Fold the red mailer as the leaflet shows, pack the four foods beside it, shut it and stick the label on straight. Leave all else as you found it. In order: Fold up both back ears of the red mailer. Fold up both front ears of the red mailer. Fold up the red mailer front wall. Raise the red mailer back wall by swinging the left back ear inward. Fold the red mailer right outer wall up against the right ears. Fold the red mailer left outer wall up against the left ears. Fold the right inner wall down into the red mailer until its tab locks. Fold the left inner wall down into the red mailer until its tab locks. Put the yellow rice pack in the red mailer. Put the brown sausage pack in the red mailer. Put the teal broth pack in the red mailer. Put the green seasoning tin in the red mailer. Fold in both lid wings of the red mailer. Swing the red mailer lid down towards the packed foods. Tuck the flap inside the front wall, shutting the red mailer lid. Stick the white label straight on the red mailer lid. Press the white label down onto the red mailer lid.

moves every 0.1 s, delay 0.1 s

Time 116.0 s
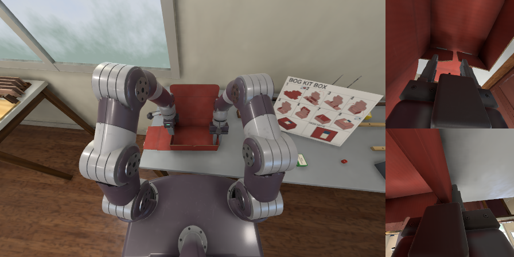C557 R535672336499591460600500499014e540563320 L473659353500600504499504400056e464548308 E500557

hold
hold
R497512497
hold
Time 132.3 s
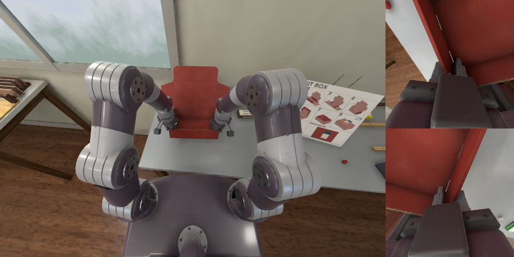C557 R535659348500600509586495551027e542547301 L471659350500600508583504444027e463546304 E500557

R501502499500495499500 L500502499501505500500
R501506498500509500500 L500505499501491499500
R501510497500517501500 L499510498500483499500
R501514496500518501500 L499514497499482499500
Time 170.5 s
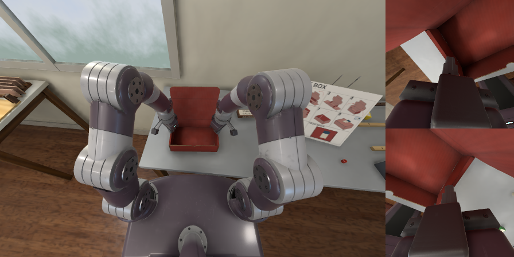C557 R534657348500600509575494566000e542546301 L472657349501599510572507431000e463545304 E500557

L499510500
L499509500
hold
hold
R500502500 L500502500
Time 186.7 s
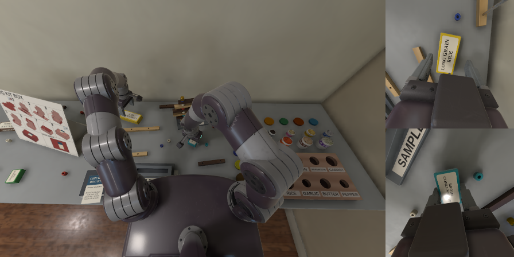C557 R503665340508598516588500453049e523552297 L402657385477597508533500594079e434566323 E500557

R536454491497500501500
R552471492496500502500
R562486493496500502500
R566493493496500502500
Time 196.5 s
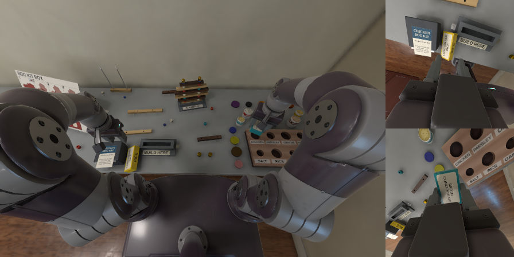C557 R573626333503599510589502454049e552534271 L424625317495600508600504507041e455531261 E500557

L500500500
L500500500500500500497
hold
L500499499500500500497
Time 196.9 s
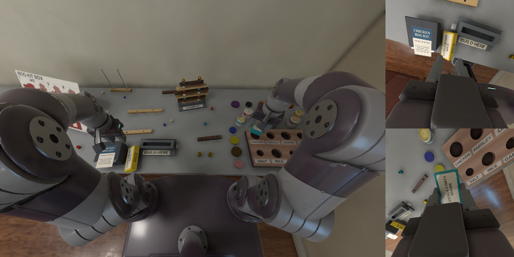C557 R573626333503599510589502454049e552534271 L424625317495600508600504507035e455531261 E500557

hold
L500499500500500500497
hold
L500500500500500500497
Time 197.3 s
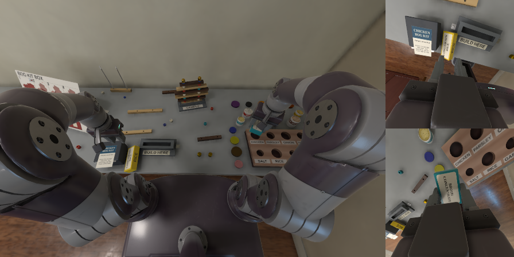C557 R573626333503599510589502454049e552534271 L424625317495600508600504507029e455531261 E500557

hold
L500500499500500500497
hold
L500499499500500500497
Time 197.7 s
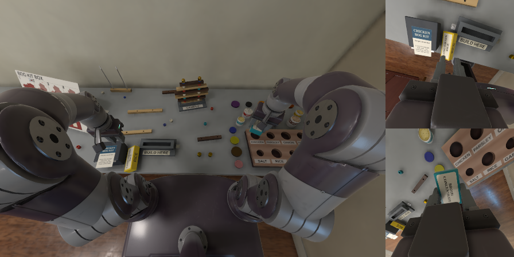C557 R573626333503599510589502454049e552534271 L424625317495600508600504507023e455531261 E500557

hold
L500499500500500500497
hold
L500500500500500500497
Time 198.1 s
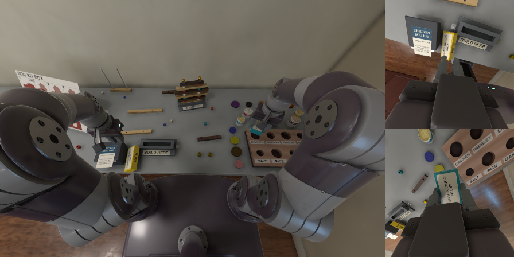C557 R573626333503599510589502454049e552534271 L424625317495600508600504507017e455531261 E500557

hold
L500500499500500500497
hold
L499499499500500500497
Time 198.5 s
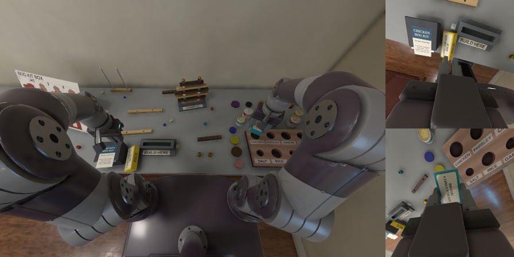C557 R573626333503599510589502454049e552534271 L424625317495600508600504507011e455531261 E500557

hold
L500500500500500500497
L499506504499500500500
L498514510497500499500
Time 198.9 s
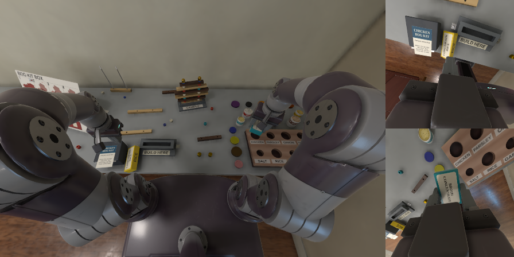C557 R573626333503599510589502454049e552534271 L424626317495600508600505507000e454531262 E500557

L495524518495499498500
L493534524493499498500
L492539527492499498500
L492540529492499498500
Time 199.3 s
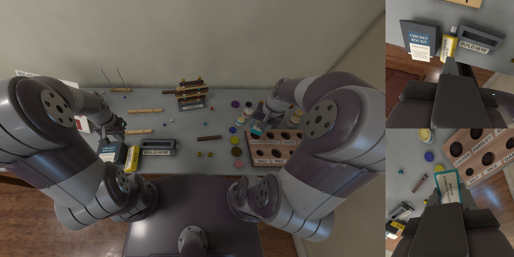C557 R573626333503599510589502454049e552534271 L421637325498600499600502508000e444535282 E500557

L493542525493499498500
L495544520494499498500
L497547511
Re500501500 L499548503500500500500e485526534
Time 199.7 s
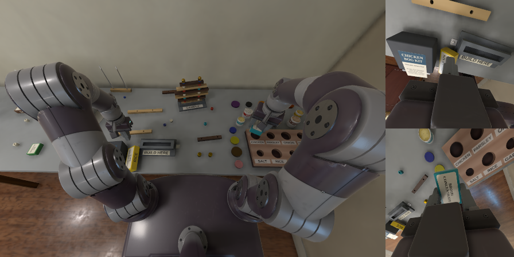C557 R573626333503599510589502454049e552534271 L419656335501599488600500509000e436547303 E500557

L501542497
L501531495501500500500
L501517494
L501506492
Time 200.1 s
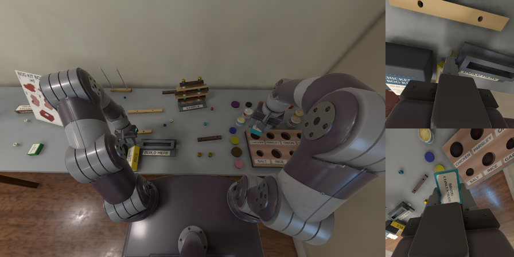C557 R573626333503599510589502454049e552535271 L419673334501599487600500509000e432555311 E500557

L501500491
L501499491
L501499489
L501499489
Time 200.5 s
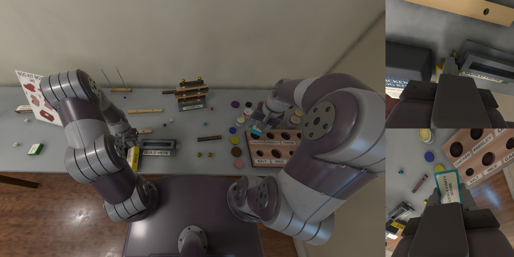C557 R573626333503599510589502454049e552535271 L419673331501599488600500509000e432554309 E500557

L500487496
L500470505
L502462501
L505465486
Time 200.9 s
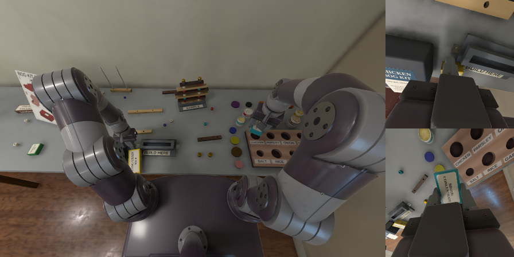C557 R573626333503599510589502454049e552535271 L419668330501599488600500509000e433551306 E500557

L508476470
L512489459499500500540
L512498460499500500540
L509500468500500500540
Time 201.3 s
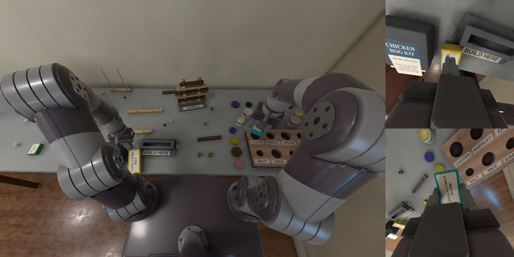C557 R573626333503599510589502454049e552535271 L423658318501599488600500509031e439541292 E500557

L505500481500500500540
L502500492
hold
hold
